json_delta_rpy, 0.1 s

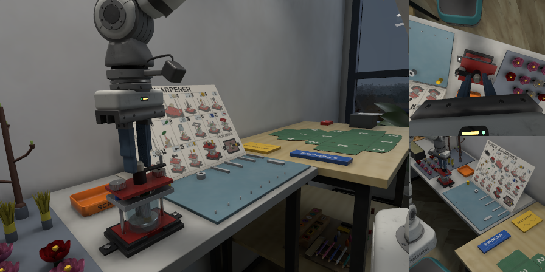R 506 206 130, 1 1 -100, -17 98 0, 26. Camera 184 458 245, 57 -80 -19, -82 -58 -5

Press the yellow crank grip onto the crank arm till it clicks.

{}
